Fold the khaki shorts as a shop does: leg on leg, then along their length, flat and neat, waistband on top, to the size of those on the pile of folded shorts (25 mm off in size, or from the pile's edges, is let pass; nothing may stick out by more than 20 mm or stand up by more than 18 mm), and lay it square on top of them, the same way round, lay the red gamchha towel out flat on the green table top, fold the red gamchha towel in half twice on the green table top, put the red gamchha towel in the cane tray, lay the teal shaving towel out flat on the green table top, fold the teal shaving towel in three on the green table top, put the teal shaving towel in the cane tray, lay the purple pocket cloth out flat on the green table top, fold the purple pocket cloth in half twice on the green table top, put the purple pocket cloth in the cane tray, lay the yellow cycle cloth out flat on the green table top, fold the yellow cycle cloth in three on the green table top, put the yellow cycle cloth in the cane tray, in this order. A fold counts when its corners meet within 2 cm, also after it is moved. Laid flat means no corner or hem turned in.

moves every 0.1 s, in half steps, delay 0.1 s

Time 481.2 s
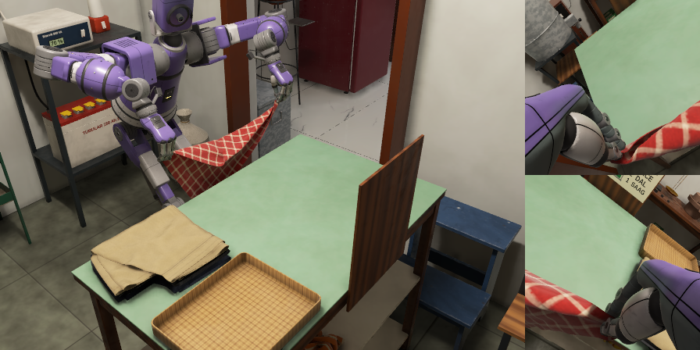C533 R419703590494600505575507434000t517543624i521553626m502547625r488547621e332636622 L510703695491599508426488566000t514455624i522449626m506449627r488453622e511652782

R523550483489500489500 L517548485494500494500
R527542482489498489500 L519538485494500492500
R531534476491496487500 L521530483494500492500e506508492
R536532472491496488500 L525526478494500492500
R542530465491496488500 L529522474494500492500
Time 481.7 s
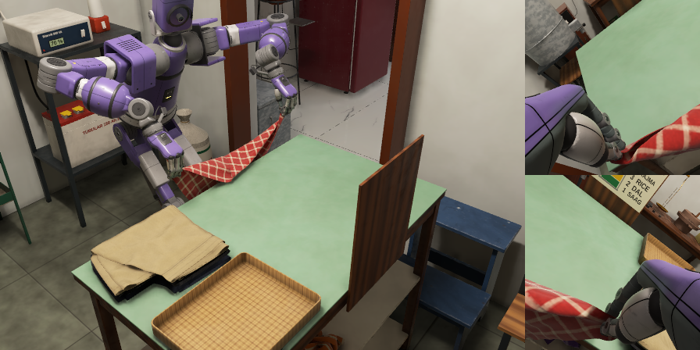C533 R427714585504600496576494436000t517543624i521553626m502547625r488547621e336643617 L515713690497600503425496566000t514455624i522449626m506449627r488453622e512656780

R548528463491496488500 L531522474494500492500
R552522461491496488500 L533518474494500492500
R556522459491496488500 L534518472494500492500
R556520459491496488500 L536514470494500492500
R558520456489496489500e529510484 L536514470494500492500e507502478
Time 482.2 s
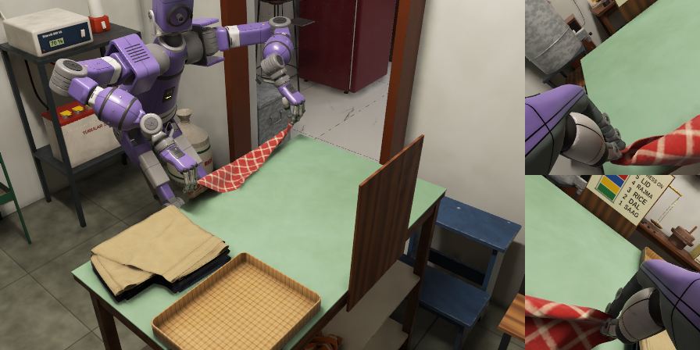C533 R441720574514599490578483439000t517543624i521553626m502547625r488547621e350643611 L524718683503600497425504566000t514455624i522449626m506450627r488453622e513659775

R556518459489496489500 L534510470494500492500
R554518459491496488500 L532508472494500492500
R552518461491496487500 L532510472494500492500
R550518461491494487500 L534508472494500492500
R550518461491494487500 L534508472494500492500
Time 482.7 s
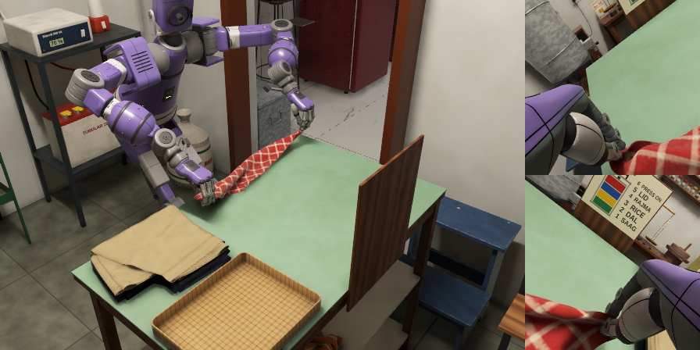C533 R455725564524596483578471445000t517543624i521553626m502547625r488547621e362651606 L533721675509599492425512566000t514455624i522449626m506450627r488453622e515660769

R552516463491496488500 L536506472491500490500
R554514463491496488500 L536506474491500490500
R554514463491494487500 L536506474493500490500e503508482
R552514463491496487500 L536504474494500492500e503506480
R550514463491496488500 L536504472494500492500e503504478
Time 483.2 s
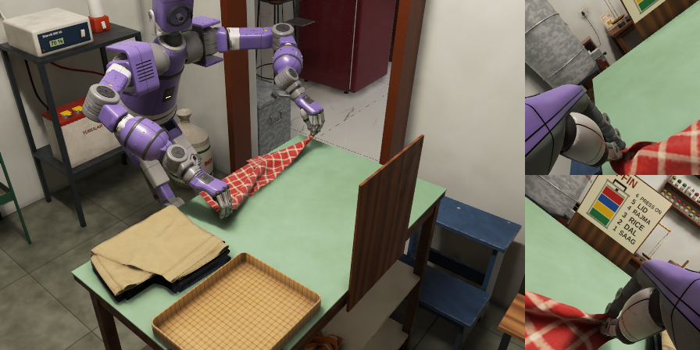C533 R469729554535591478577459451000t517543624i521553626m502547625r488547621e372663605 L542722667516598486427521565000t514456624i522449626m506450627r488453622e515663764

R544510471493496490500 L531502478494500492500
R531508480496498492500 L523502485496500494500
R515504489 L512500493
R506500496498500498500 L504498498498500498500
hold
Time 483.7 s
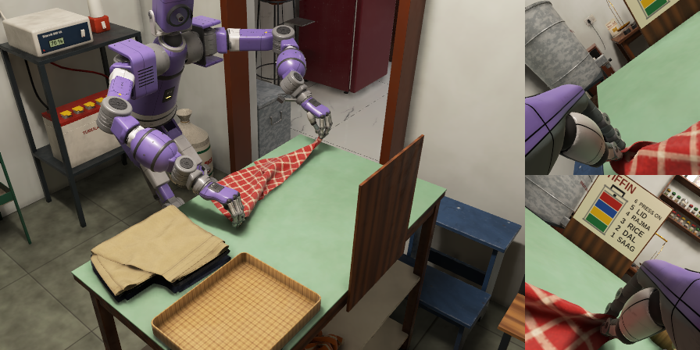C533 R476731549540588476575453454000t517543624i521553626m502547625r488547621e379671605 L548722664520596483428526564000t514456624i522449626m506450627r488453622e516664761

L500500500
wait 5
L502500498
hold
Re502492500 L500500500
hold
